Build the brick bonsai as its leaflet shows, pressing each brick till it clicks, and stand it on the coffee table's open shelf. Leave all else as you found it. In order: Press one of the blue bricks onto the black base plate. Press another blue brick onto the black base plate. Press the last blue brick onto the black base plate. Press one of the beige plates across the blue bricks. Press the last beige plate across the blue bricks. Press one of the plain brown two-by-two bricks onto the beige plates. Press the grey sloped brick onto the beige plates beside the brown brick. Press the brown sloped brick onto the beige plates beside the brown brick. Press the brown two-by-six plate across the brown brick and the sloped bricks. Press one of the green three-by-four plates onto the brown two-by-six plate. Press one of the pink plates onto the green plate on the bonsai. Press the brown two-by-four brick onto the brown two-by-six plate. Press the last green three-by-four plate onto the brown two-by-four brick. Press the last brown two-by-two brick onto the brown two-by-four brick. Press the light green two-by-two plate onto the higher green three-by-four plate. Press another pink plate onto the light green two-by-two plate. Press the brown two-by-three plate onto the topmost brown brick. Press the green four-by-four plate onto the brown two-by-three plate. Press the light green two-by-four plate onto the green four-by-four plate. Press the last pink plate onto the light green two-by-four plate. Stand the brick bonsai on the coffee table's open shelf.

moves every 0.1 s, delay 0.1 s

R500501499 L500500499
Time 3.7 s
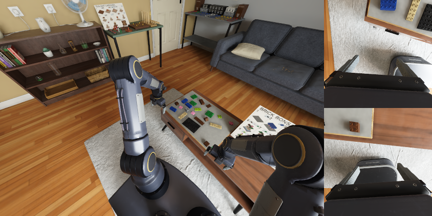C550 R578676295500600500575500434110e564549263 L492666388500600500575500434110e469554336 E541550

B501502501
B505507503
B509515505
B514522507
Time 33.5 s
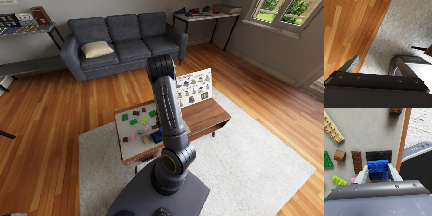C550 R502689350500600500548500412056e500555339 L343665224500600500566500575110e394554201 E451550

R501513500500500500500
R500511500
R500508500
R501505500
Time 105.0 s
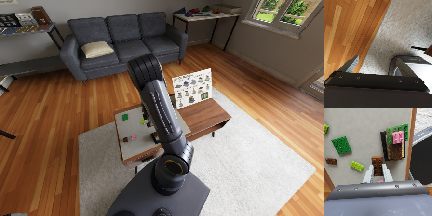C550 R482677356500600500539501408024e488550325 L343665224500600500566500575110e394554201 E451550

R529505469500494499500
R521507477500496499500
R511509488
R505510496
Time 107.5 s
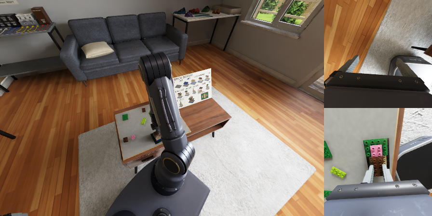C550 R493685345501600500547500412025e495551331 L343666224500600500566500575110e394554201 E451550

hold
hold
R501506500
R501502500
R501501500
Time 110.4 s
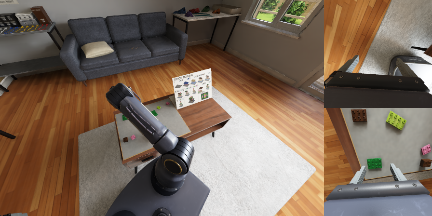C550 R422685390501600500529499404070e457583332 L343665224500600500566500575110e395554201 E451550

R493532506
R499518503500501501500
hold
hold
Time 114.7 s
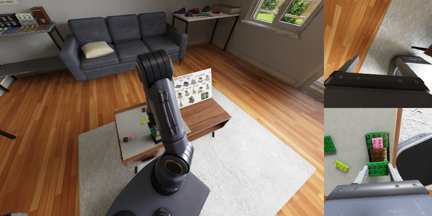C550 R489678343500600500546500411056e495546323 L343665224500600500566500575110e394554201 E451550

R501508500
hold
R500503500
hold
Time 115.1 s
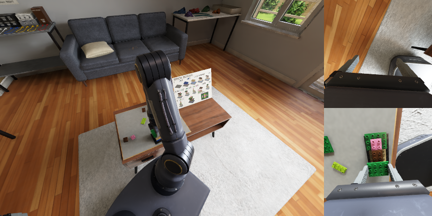C550 R490680343500600500547500412056e494547325 L343665224500600500566500575110e394554201 E451550

R501502500
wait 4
R501503500
hold
hold
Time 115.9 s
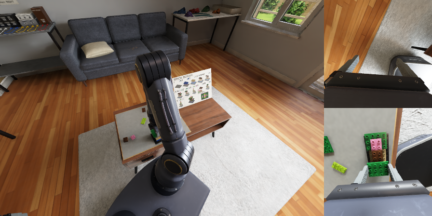C550 R490680343500600500547500412056e494547325 L343665224500600500566500575110e394554201 E451550

hold
R501502500
R501503500
R501504499
R501504499
R501504500
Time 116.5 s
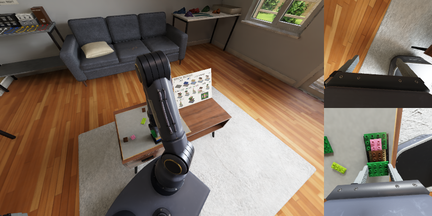C550 R490681342500600500547500412056e493548326 L343665224500600500566500575110e394554201 E451550

R500505500
R500506500
R501506500
R501508500
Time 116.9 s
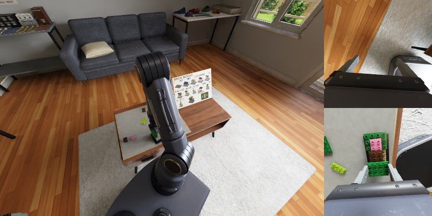C550 R490682343500600501547500412056e493549327 L343666224500600500566500575110e394554201 E451550

R501508500
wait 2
R501504500
R501502500
hold
R501502500500500500510
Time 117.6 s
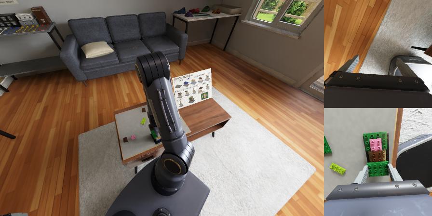C550 R490682342500600500547500412056e493549327 L343665224500600500566500575110e394554201 E451550

hold
hold
hold
hold
R500501500
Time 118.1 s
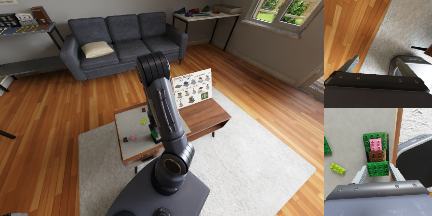C550 R490683342500600500547500412066e493549328 L343665224500600500566500575110e394554201 E451550

R499500500
R492492499
R482485498500501501472
R465486497500503501500
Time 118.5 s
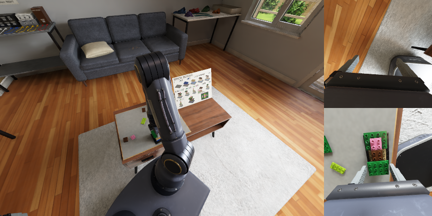C550 R489681342500600500547500412066e492548325 L343665224500600500566500575110e394554201 E451550

R451491496500504500500
R444496494500504499500
R442499494500505500500
R442502495500505501500
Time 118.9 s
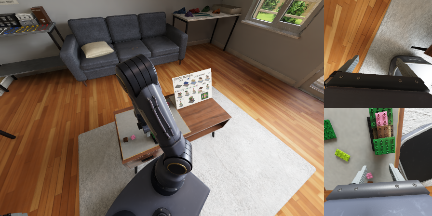C550 R470676341501600500543500409056e481547313 L343665224500600500566500575110e394554201 E451550

R444505495500505501500
R445512494500505501500
R447520495500505501500
R458530497500505501500
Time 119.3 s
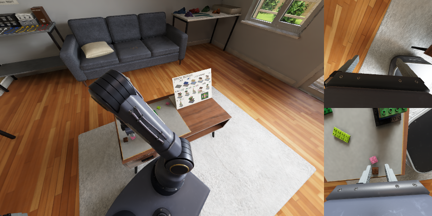C550 R445678338501600500535500406038e466554305 L343665224500600500566500575110e394554201 E451550

R469537498500504501500
R483536499
R493529500500501501500
R499516500500501501500
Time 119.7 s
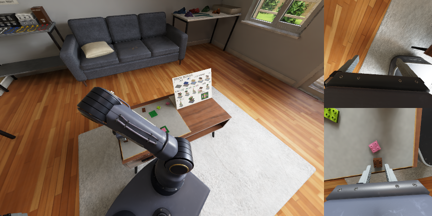C550 R431692337501600500530500405038e453567305 L343666224500600500566500575110e395554201 E451550

R501506500
hold
hold
hold
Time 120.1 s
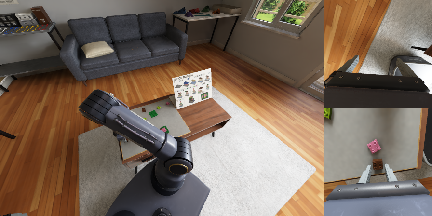C550 R430696337500600500529500404038e451570307 L343665224500600500566500575110e395554201 E451550

hold
hold
R501500501
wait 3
R500505500
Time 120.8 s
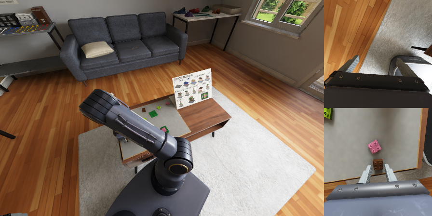C550 R430695337500600500529500404038e451569307 L343665224500600500566500575110e395554201 E451550

R501510500
R501510500
R501506500
hold
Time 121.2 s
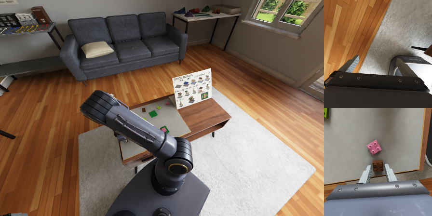C550 R430698337500600500529500404038e450571308 L343665224500600500566500575110e395554201 E451550

hold
R501501500500500500462
hold
hold
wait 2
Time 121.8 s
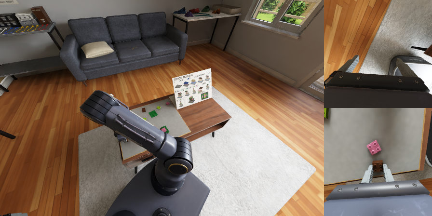C550 R430698337500600500529500404025e450572308 L343665224500600500566500575110e395554201 E451550

hold
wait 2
R501488501
R503473501
R512461501500498500500
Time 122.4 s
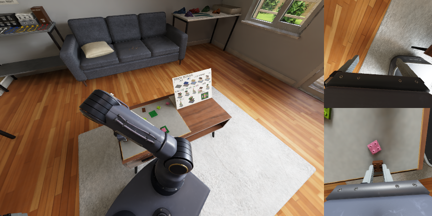C550 R431695337500600500529500404024e451570307 L343666224500600500566500575110e395554201 E451550

R522458502500497500500
R534462505500496500500
R545470506500496500500
R552481507500495499500
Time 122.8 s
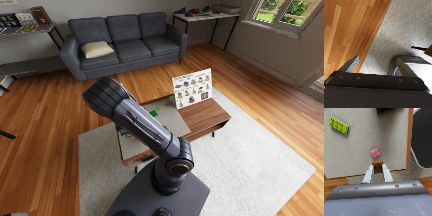C550 R442678339499600501534501406024e463556304 L343666224500600500566500575110e395554201 E451550

R555489508500495499500
R557495509500495499500
R556499508500495500500
R555502508500496500500
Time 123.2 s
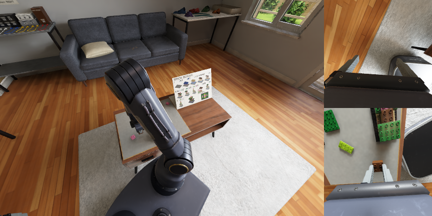C550 R465673342500600500541501409024e478546309 L343665224500600500566500575110e394554201 E451550

R556503508500496500500
R553504507500496499500
R549504507500497499500
R539505505500498499500
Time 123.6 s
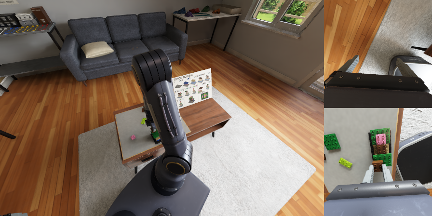C550 R488673345500600500546500411024e493543317 L343665224500600500566500575110e394554201 E451550

R527507504
R514509502500499500500
R505509501
R501508500500500500500
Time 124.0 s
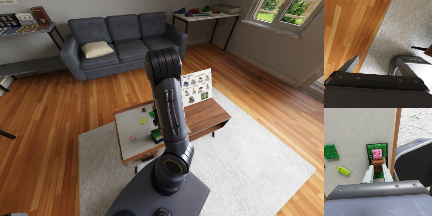C550 R497676346500600500548500412024e501544323 L343665224500600500566500575110e394554201 E451550

hold
R500503501
hold
hold
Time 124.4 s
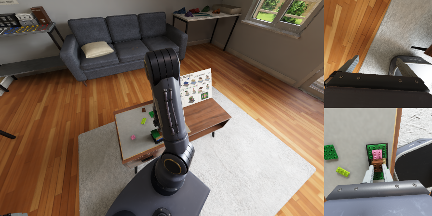C550 R497677347500600500548500412024e500545324 L343665224500600500566500575110e394554201 E451550

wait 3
R500503499
hold
hold
R501502500
hold
hold
R500502500
hold
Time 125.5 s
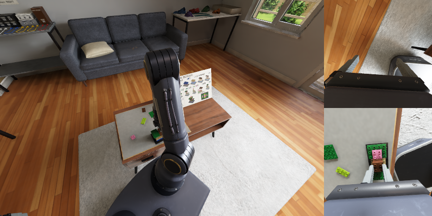C550 R497677346500600500548500412024e500545325 L343665224500600500566500575110e394554201 E451550

R500503500
R500504500
R500505500
R501505500
R501505500
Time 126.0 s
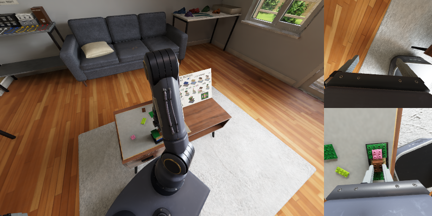C550 R497678346500600500548500412024e499546326 L343665224500600500566500575110e394554201 E451550

R501506500
R501507500
R501508500
R501507500
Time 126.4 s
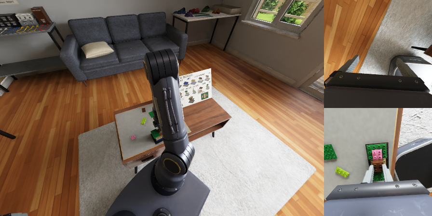C550 R497679346500600500548500412024e499547327 L343666224500600500566500575110e394554201 E451550

hold
hold
R501504500
R501502500500500500510
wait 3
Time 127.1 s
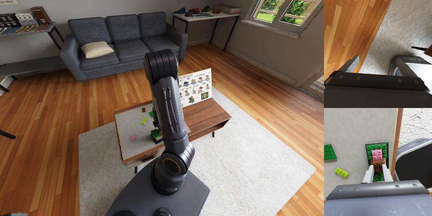C550 R497679346500600500548500412024e499547327 L343665224500600500566500575110e394554201 E451550

hold
hold
R501500501
R500491504
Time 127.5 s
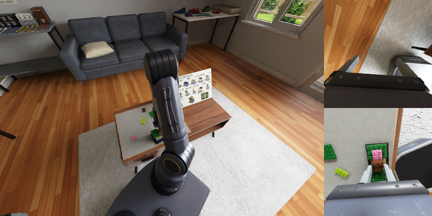C550 R497679346500600500548500412034e499547327 L343665224500600500566500575110e394554201 E451550

R500483511500498500504
R499485529500494500500
R498493546500491500500
R497498554500488500500
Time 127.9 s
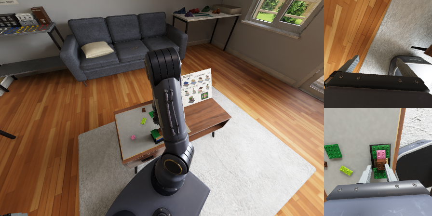C550 R497673352500600500551500414038e501544323 L343665224500600500566500575110e394554201 E451550

R497500554500486500500
R497500555500484500500
R497501554500483500500
R497502554501483500500
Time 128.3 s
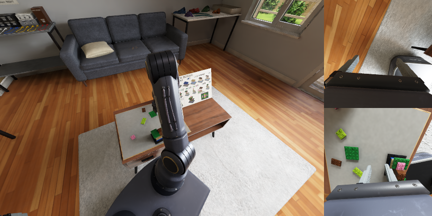C550 R495672375500600499567499426038e500551333 L343665224500600500566500575110e394554201 E451550

R497503553501484501500
R497505554501484501500
R497508553501484500500
R497516551501485500500
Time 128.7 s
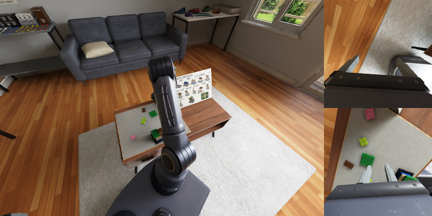C550 R494673399500600500583500445038e499561344 L343665224500600500566500575110e394554201 E451550

R497524546500488500500
R498535533500491500500
R499541517501494501500
R500537506
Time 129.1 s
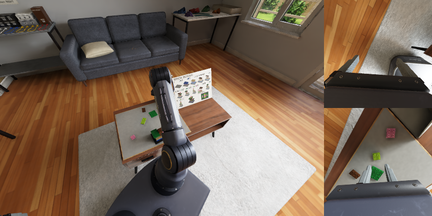C550 R493686418500600499593499462038e498582358 L343665224500600500566500575110e394554200 E451550

R500530501
R500516500
R500505500
hold
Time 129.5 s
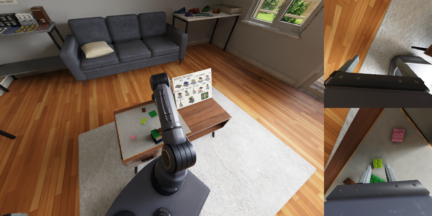C550 R493696419500600500593500464038e498587360 L343665224500600500566500575110e394554200 E451550

hold
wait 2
R500499499
hold
hold
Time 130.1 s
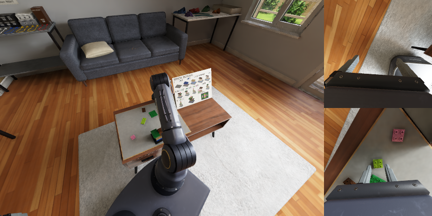C550 R492695419500600500593500463038e498587360 L343665224500600500566500575110e394554200 E451550

hold
R500510500
R500518500
R500517499
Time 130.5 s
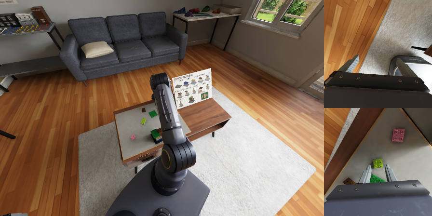C550 R492697419500600500593500463038e498588361 L343665224500600500566500575110e394554201 E451550

R500511499
R500505500
hold
hold
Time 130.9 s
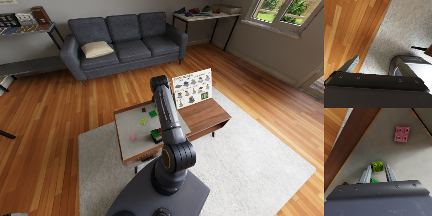C550 R492702419500600500593500463038e498592362 L343665224500600500566500575110e394554200 E451550

R500500500500500500462
hold
hold
hold
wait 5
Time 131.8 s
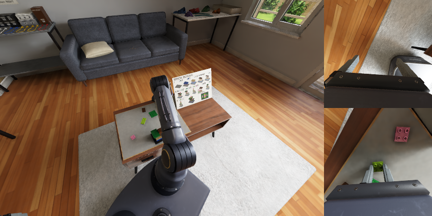C550 R492702419500600500593500463024e498592362 L343665224500600500566500575110e394554200 E451550

hold
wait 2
R501487499500501500500
R501472497500502500500
R500458490500505500500
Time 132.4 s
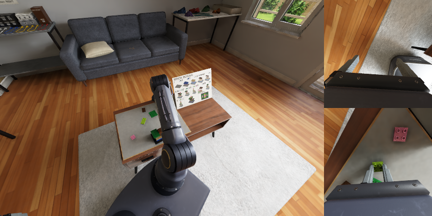C550 R492698419500600500593500462024e498590361 L343665224500600500566500575110e394554200 E451550

R500454481500509500500
R499457470500511500500
R499465459499513500500
R499476452499514500500
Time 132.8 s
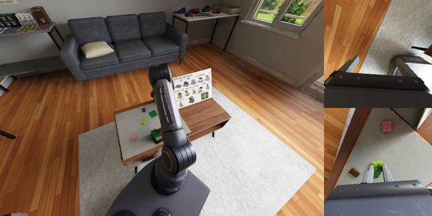C550 R492679409499600501587501451024e498572353 L343665224500600500566500575110e394554200 E451550

R498484448499514500500
R498492446499514499500
R499497444500515499500
R499500444500515500500
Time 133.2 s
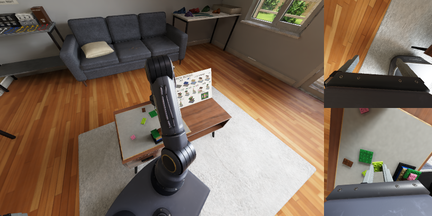C550 R491673387500600500574500433024e498557339 L343665224500600500566500575110e394554201 E451550

R499501445499514500500
R498502445499514500500
R498502445500513500500
R499503447500511500500
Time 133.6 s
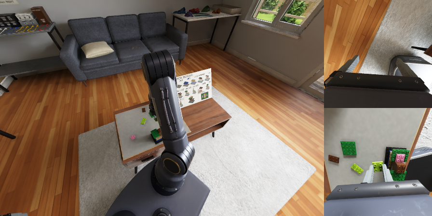C550 R490673363500600500558500419024e497548328 L343665224500600500566500575110e394554201 E451550

R499504452499509500500
R499505462499506500500
R500506474500504500500
R500509486
